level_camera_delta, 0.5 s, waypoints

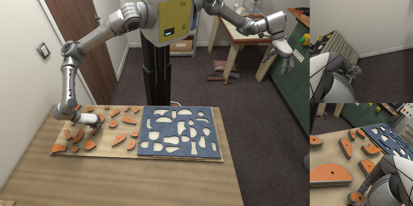R -403 823 538, 0 100 0, 98 0 19, 6, tips 16 34 134, 17 66 135, 7 48 68, -11 47 60. L 620 574 731, 0 100 0, -51 0 86, 104, tips 9 10 133, 25 -112 135, 6 -113 135, -11 -113 131. Base. Camera 1737, -4 75 65, 100 6 0

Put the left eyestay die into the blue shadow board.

R505466500500504500494t500508498i501492498m500500500r500500500 L500500500500500500500
